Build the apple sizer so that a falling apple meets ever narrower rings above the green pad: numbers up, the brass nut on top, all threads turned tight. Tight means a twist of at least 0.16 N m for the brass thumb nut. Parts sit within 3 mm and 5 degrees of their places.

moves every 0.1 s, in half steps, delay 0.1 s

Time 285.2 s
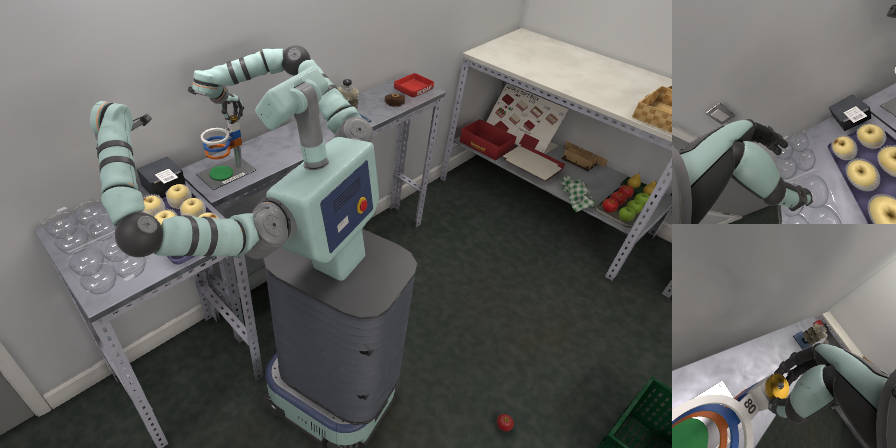C541 R414719637500600500559500581026t508521603i521560606m504559605e473661625 L364684522509599514583500444058t512496604i518425605m503425606e404671438

Rt496482499i499498499m500498499
Rt499494499
Rt499500500
Rt500503500i500498500
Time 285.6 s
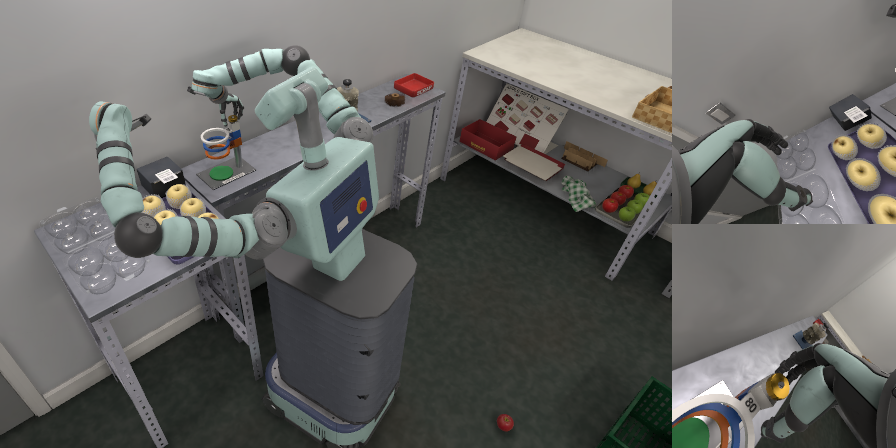C541 R414719637500600500559500580048t504501603i521562606m504561605e473661625 L363684522509599514583500444058t512496604i518425605m503425606e404671438

hold
Rt501502500m500496499
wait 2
Ri500498500
Ri500499500
Rm500498500
Ri499500500m500499500
Rt500499500i500501500m500501500
Rt500498500i500502500m500502500
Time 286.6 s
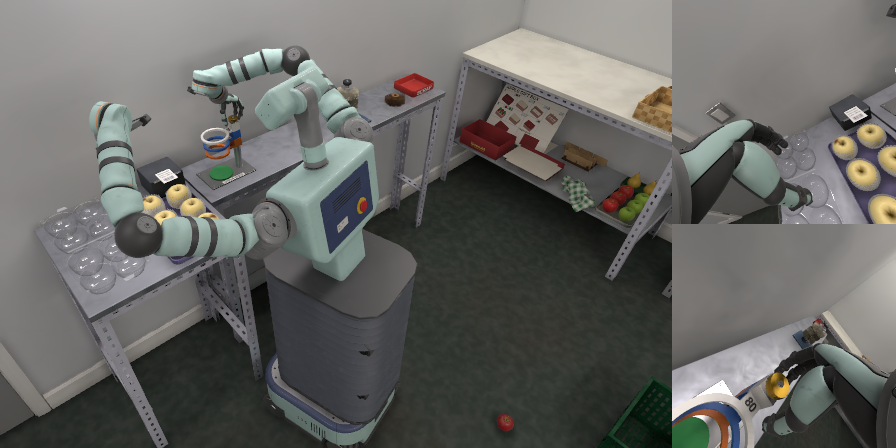C541 R414719637500600500559500580045t505505603i522563606m504562606e473661625 L363684522509599514583500444058t512496604i518425605m503425606e404671438

Rt500497500i500502500m500502500
Rt500496500i500503500m500503500
Rt503494500i499511499m500511499
Rt505497501i497512499
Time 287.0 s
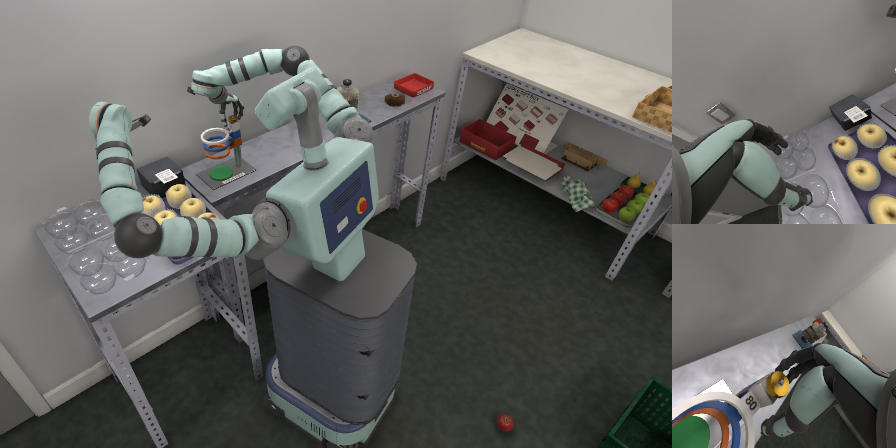C541 R414719636500600500560500580052t505502603i523567606m503565606e473661625 L363684521509599514583500444058t512496604i518425605m503425606e404671438

Rt506501501i496507499
Rt505504501i497501500m500503500
R504486500t503505500i498499500
R504464500t502503500i499499500
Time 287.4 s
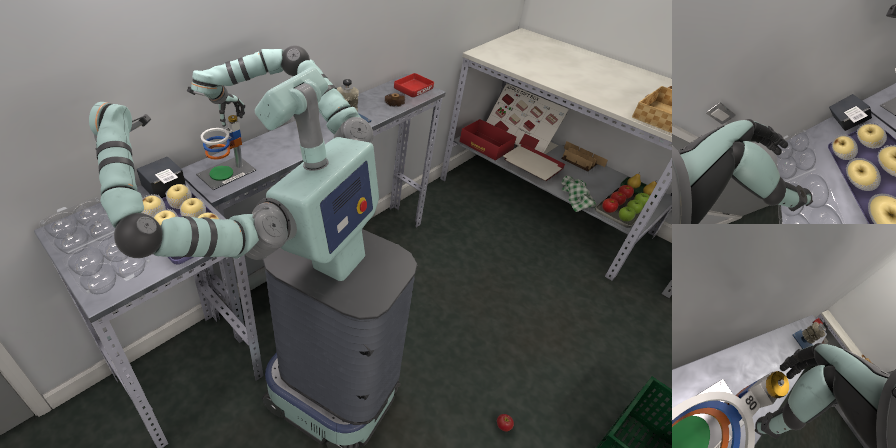C541 R414719636500600500560500580061t511502604i519575605m503575605e473661625 L363684521509599514583500444058t512496604i518425605m503425606e404671438

R512444492
R523432478e519466484
R534434464
R544450453
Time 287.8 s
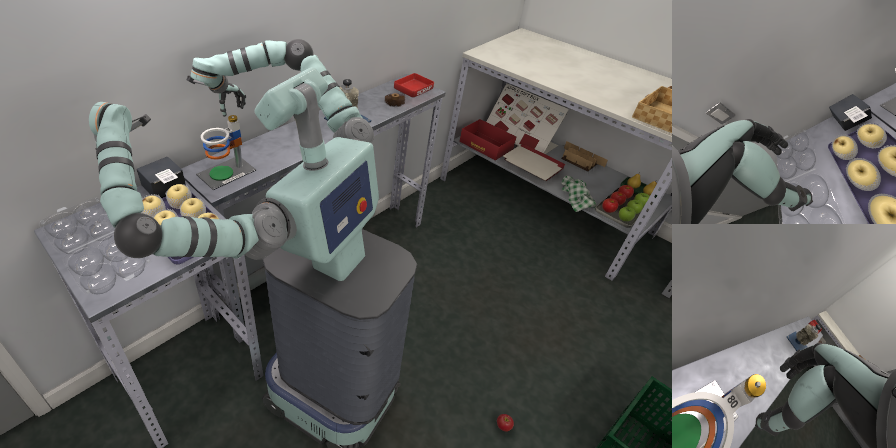C541 R417707633500600500560500580059t512504604i518575605m503575605e476655622 L363684521509599514583500444058t512496604i518425605m503425606e404671438

R544466453
R536480463
R524490475
hold
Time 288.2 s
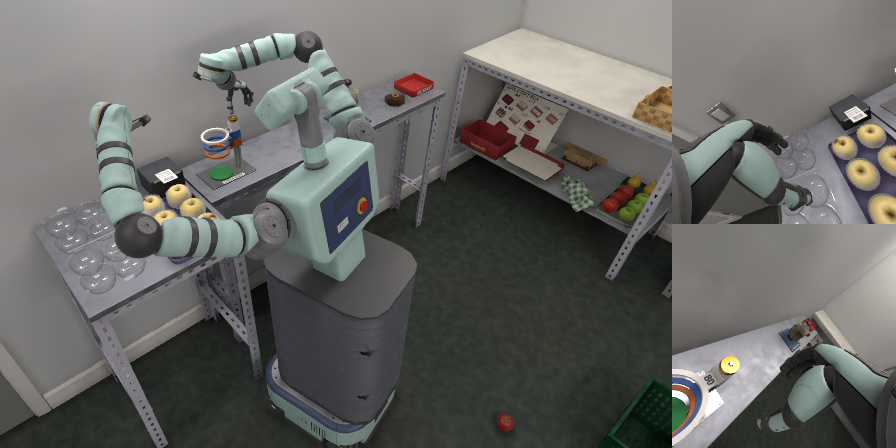C541 R425701624500600500560500580059t512504604i518575605m503575605e483648621 L364684521509599514583500444058t512496604i518425605m503425606e404671439

R504498500
hold
hold
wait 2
R506496499
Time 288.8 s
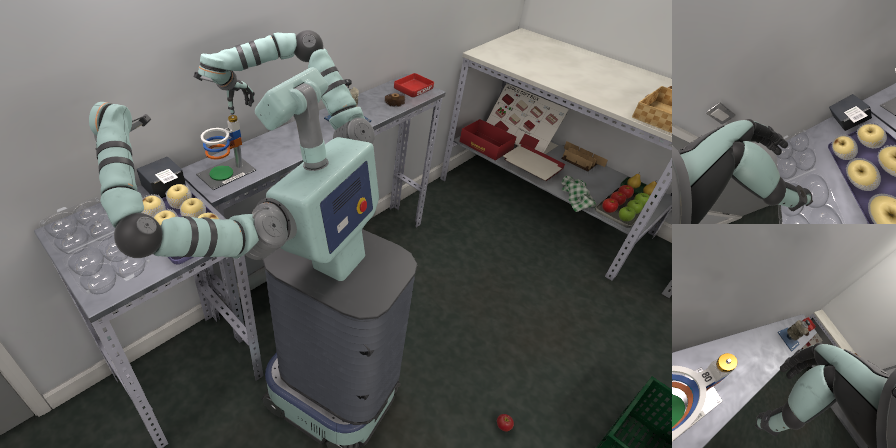C541 R425700623500600500560500580059t512504604i518575605m503575605e483648620 L363684521509599514583500444058t512496604i518425605m503425606e404671438

hold
hold
hold
hold
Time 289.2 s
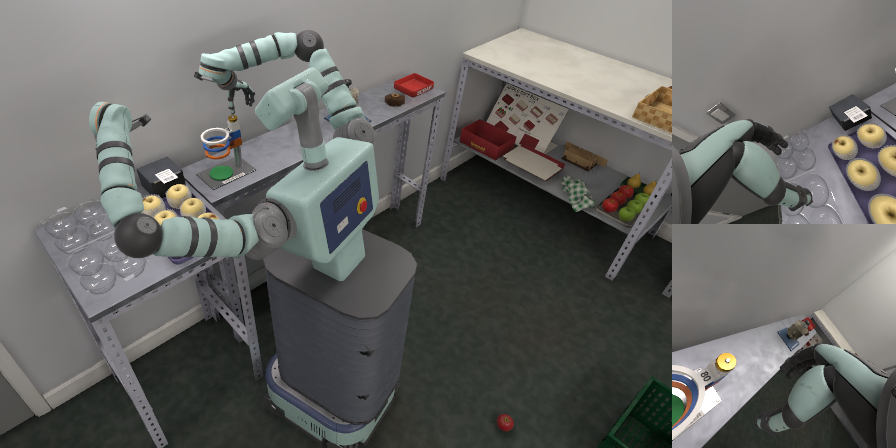C541 R426700623500600500560500580059t512504604i518575605m503575605e484648620 L363684521509599514583500444058t512496604i518425605m503425606e404671438

hold
hold
hold
hold
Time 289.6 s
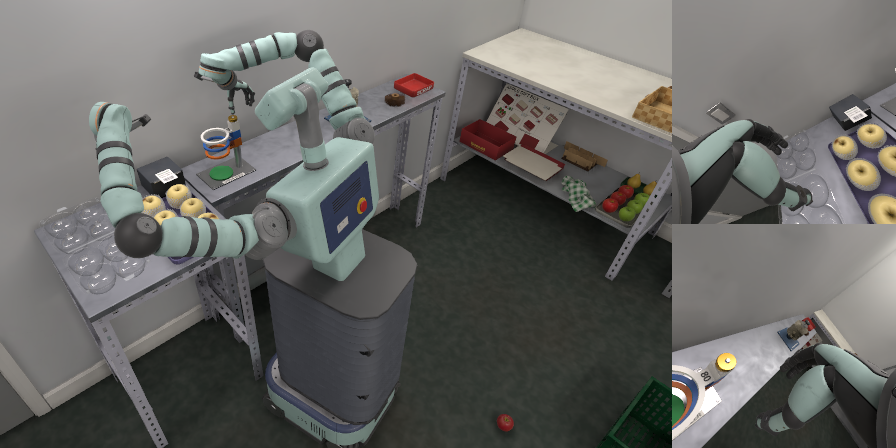C541 R426700623500600500560500580059t512504604i518575605m503575605e484648620 L363684521509599514583500444058t512496604i518425605m503425606e404671439

hold
hold
hold
hold
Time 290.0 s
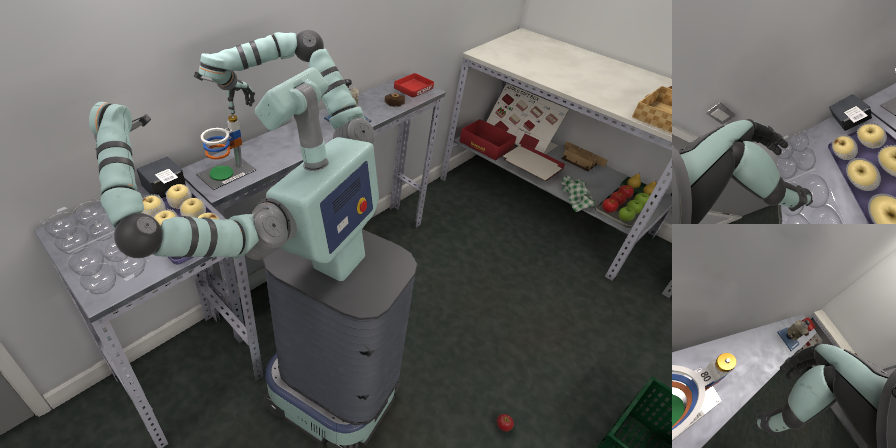C541 R426700623500600500560500580059t512504604i518575605m503575605e484648620 L363684521509599514583500444058t512496604i518425605m503425606e404671439

done
